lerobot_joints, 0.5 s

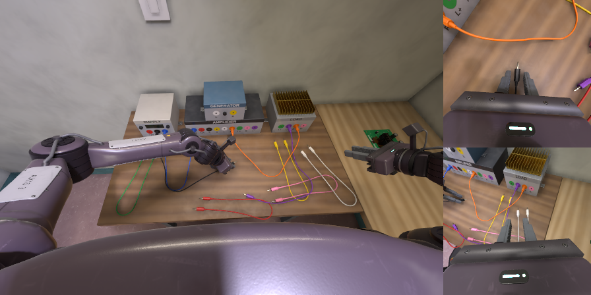R joints 34 120 -79 120 1 17 77, 386 -453 986, 64 30 -70, 43 -91 0, 24. L joints 61 24 -98 89 -37 -21 74, 456 -62 801, 21 -45 -87, -90 -43 1, 27. Torso joints 781. Base. Camera 123 -7 1477, 52 -3 -85, -6 -100 0
{"right_j1.pos": 34.0, "right_j2.pos": 120.1, "right_j3.pos": -79.1, "right_j4.pos": 119.7, "right_j5.pos": 0.9, "right_j6.pos": 17.5, "right_j7.pos": 77.4, "right_grip.pos": 22, "left_j1.pos": 60.7, "left_j2.pos": 24.3, "left_j3.pos": -97.7, "left_j4.pos": 89.2, "left_j5.pos": -36.5, "left_j6.pos": -21.0, "left_j7.pos": 74.3, "left_grip.pos": 24, "t1.pos": 780.6, "forward.pos": 0.0, "left.pos": 0.0, "turn_left.pos": 0.0}

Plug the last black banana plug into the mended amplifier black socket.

{"right_j1.pos": 34.0, "right_j2.pos": 120.1, "right_j3.pos": -79.1, "right_j4.pos": 119.7, "right_j5.pos": 0.9, "right_j6.pos": 17.5, "right_j7.pos": 77.4, "right_grip.pos": 22, "left_j1.pos": 60.4, "left_j2.pos": 24.0, "left_j3.pos": -97.9, "left_j4.pos": 88.5, "left_j5.pos": -36.2, "left_j6.pos": -20.9, "left_j7.pos": 73.8, "left_grip.pos": 0, "t1.pos": 780.6, "forward.pos": 0.1, "left.pos": 0.0, "turn_left.pos": 0.0}
